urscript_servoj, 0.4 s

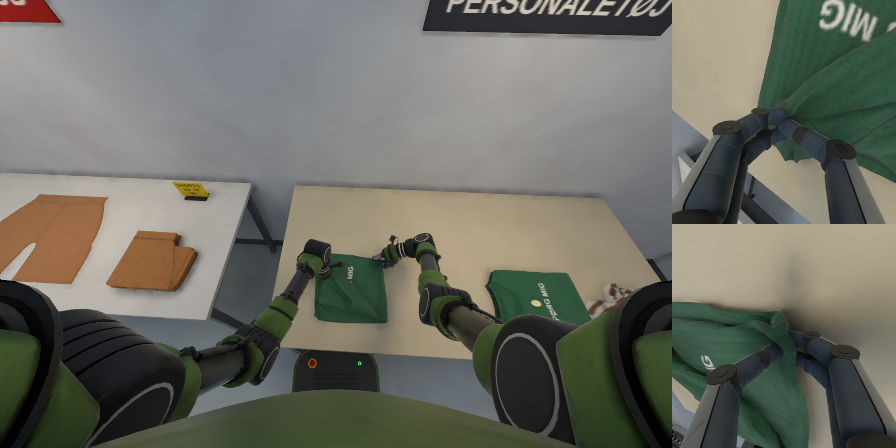R joints 15 20 41 58 -85 58, 517 -193 831, 2 33 -94, -4 -94 -33, 0, tips 0 -8 142, 12 9 145, -12 9 145. L joints -23 4 77 10 -88 27, 495 45 869, 49 -4 -87, -87 -12 -48, 0, tips 0 2 141, 12 -5 144, -12 -1 143. Torso joints 817. Base. Head 0 57. Camera 104 -1 1809, 54 0 -84, 0 -100 0
servoj([0.2570, 0.3458, 0.7138, 1.0078, -1.4785, 1.0192]) # right
rq_move(255) # right
set_thumb([0.000, -0.008, 0.142]) # right
set_index([0.012, 0.009, 0.145]) # right
set_middle([-0.012, 0.009, 0.145]) # right
servoj([-0.4099, 0.0741, 1.3430, 0.1688, -1.5442, 0.4720]) # left
rq_move(255) # left
set_thumb([0.000, 0.002, 0.141]) # left
set_index([0.012, -0.005, 0.144]) # left
set_middle([-0.012, -0.001, 0.143]) # left
set_torso([0.817])
set_base([0.000, 0.000, 0.0000])
set_head([0.0013, 1.0018])

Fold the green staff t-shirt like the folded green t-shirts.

servoj([0.2570, 0.3464, 0.7126, 1.0079, -1.4784, 1.0190]) # right
set_thumb([0.000, 0.014, 0.129]) # right
set_index([0.012, -0.009, 0.136]) # right
set_middle([-0.012, -0.009, 0.136]) # right
servoj([-0.4085, 0.0803, 1.3055, 0.1654, -1.5084, 0.4583]) # left
set_thumb([0.000, -0.016, 0.128]) # left
set_index([0.012, 0.014, 0.134]) # left
set_middle([-0.012, 0.013, 0.135]) # left
set_head([-0.0012, 1.0033])
